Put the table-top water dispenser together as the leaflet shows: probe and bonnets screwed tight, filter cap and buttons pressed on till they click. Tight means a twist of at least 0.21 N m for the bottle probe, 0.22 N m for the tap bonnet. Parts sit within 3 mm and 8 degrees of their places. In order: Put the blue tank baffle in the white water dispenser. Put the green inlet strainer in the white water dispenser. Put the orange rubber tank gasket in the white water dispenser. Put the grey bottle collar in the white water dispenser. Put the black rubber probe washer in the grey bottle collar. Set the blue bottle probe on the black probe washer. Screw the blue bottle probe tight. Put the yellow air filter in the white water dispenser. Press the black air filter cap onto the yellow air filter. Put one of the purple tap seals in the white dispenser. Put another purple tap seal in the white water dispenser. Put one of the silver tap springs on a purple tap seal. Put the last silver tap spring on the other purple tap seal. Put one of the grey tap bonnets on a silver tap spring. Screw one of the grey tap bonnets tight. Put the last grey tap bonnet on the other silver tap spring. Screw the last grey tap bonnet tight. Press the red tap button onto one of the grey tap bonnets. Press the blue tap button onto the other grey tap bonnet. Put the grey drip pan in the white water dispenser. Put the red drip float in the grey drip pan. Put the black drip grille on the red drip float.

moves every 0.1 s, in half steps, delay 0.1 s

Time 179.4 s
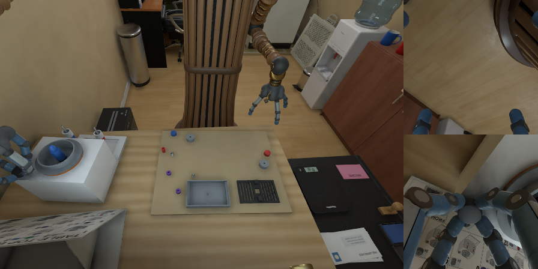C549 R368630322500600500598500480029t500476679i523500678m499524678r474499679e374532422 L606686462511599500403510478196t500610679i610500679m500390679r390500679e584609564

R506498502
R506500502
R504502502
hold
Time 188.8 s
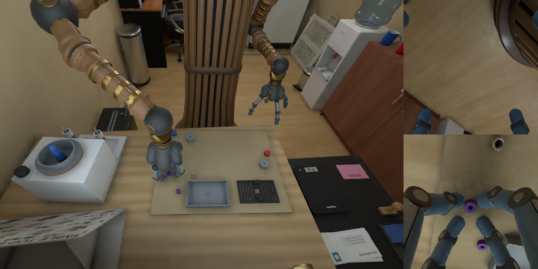C549 R473670346500600500588500453031t500474679i526500679m500525678r474500679e400551401 L606686462511599500403510478196t500610679i610500679m500390679r390500679e584609565

hold
hold
Rt500502501i498500501m500498501r502500501
Rt500504500i496500500m500496500r504500500
Rt500505500r505500500
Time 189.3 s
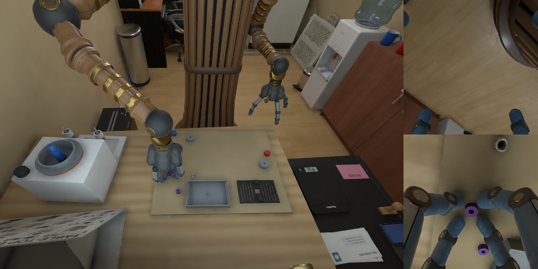C549 R473672346500600500588500453031t500475679i525500679m500525679r475500679e400552401 L606686462511599500403510478196t500610679i610500679m500390679r390500679e584609564

R502504502t500505500i495500500m500495500r506500500
Rt500504500i496500500m500496500r505500500
Rt500504500i496500500m500496500r505500500
Rt500505500i495500500m500495500r505500500
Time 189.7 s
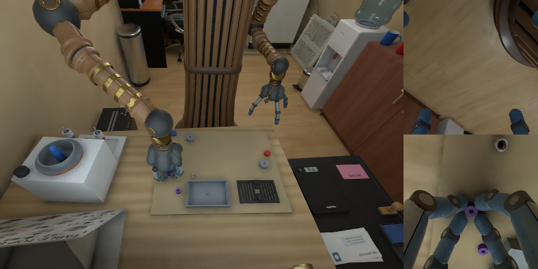C549 R473672345500600500588500453020t500481679i521500679m500520679r481500679e400552401 L606686462511599500403510478196t500610679i610500679m500390679r390500679e584609564

Rt500505500i495500500m500495500r505500500
Rt500501499i498500499m500498499r503500499
Rt500504497i493500496m500493496r507500496
Rt500506495i490500493m500490493r511500493
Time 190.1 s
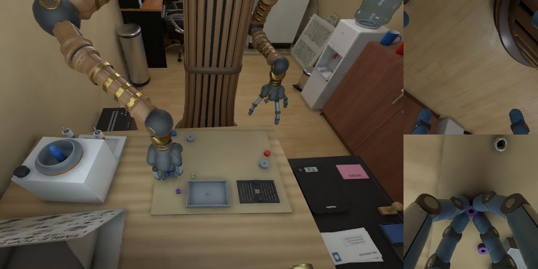C549 R473671345500600500588500453015t500483680i518500680m500518680r483500680e400552401 L606686462511599500403510478196t500610679i610500679m500390679r390500679e584609564

R500502504i490500494r510500494
R498488504i491500495m500491495r509501495
R494470506
R478448511500504500500m501492496
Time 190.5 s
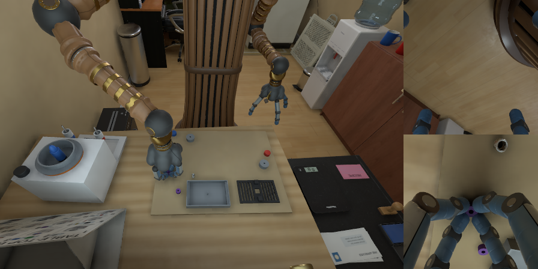C549 R473671346500600500588500453013t500484678i517500678m499517678r484499678e400552401 L606686462511599500403510478196t500610679i610500679m500390679r390500679e584610564

R457436516500508500500e455456524
R439430524500510500500e443448536
R427428527502512498500e436444545
R421428529502512498500
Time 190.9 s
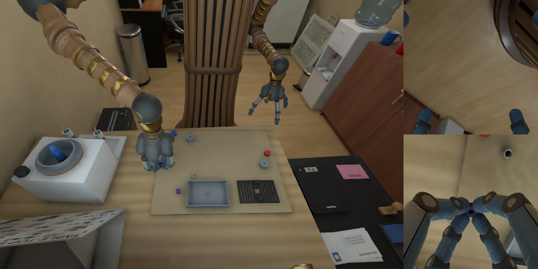C549 R464658349500600499585500448013t500484678i517500678m499517678r484499678e390542407 L606686462510599500403510478196t500610679i610500679m500390679r390500679e584609565

R419430529502512500500
R417436531502512502500
R415438531502512500500e447450564
R415438531502512500500e449448568
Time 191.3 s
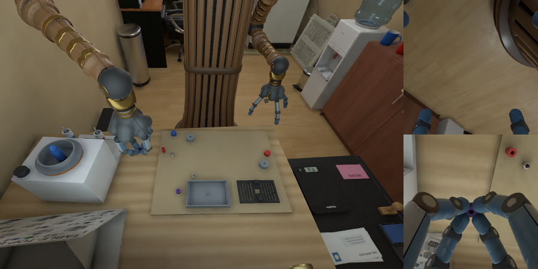C549 R446643355500600499580500440013t500484678i517500678m500517678r484499678e376531420 L606686462511599500403510478196t500610679i610500679m500390679r390500679e584610565

R413440531502512500500e455454570 Le498502498
R411446532502512500500e459458572
R411448532500512500500i492498496m502492496e463460575
R413456533500512500500e469466571
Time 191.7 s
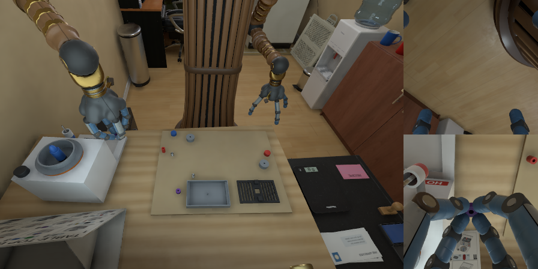C549 R426630362501600500574499433013t500484678i517500678m500517678r484499678e365520437 L606686462511599500403510478196t500610679i610500679m500390679r390500679e584610564

R417466529502510502500
R437488523502506502500
R459506516
R480508509500502500500
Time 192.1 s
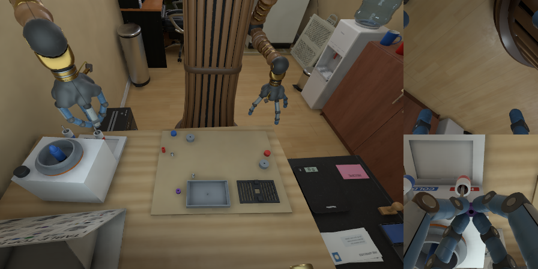C549 R408623368500600500569500428013t500484678i517500678m500517678r484500678e359515451 L606686462511599500403510478196t500610679i610500679m500390679r390500679e584610564

hold
hold
hold
hold
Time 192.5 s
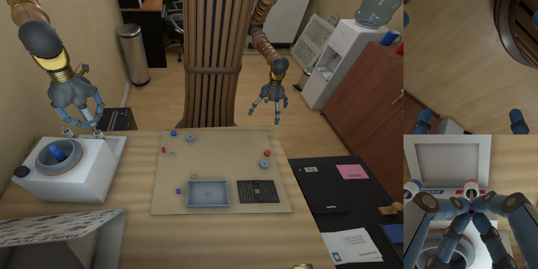C549 R405625369501600500569500427013t500484678i517500678m500517678r484500678e358515453 L606686462511599500403510478196t500610679i610500679m500390679r390500679e584610564

R502500502
R502504502
R502508502t500505498m500492496r509501495
R504508502
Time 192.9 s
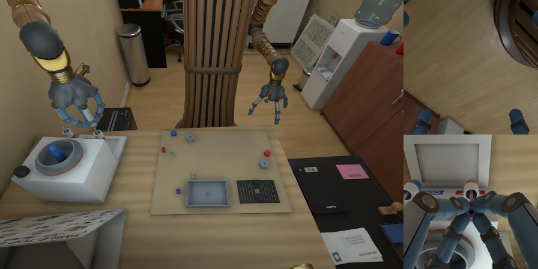C549 R405626369500600500569500427013t500484678i517500678m500517678r484500678e358516453 L606686462511599500403510478196t500610679i610500679m500390679r390500679e584610564

R504508502
R502510502
R502510502
R502508502
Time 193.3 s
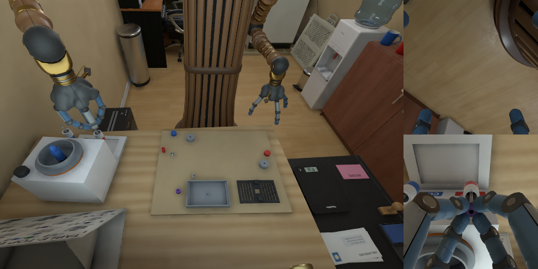C549 R405628369500600500569500427014t500484678i517500678m500517678r484500678e358518453 L606686462511599500403510478196t500610679i610500679m500390679r390500679e584610564

R502508502
R502510502e502500494
Re502498494
hold
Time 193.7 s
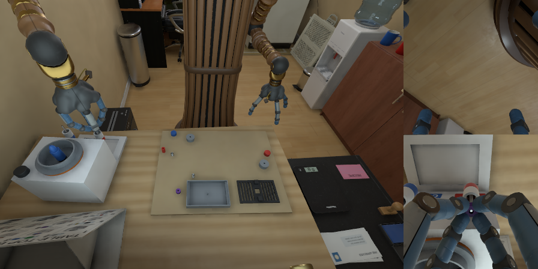C549 R405631369500600500569500427014t500484678i517500678m500517678r484500678e358519452 L606686462511599500403510478196t500610679i610500679m500390679r390500679e584610564

R502498502
hold
hold
R502506502
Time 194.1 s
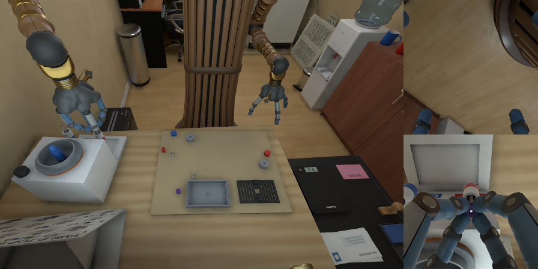C549 R405631369500600500569500427014t500484678i517500678m500517678r484500678e358519452 L606686462511599500403510478196t500610679i610500679m500390679r390500679e584609564

R502516502
R502522502
R502522502
R502514502
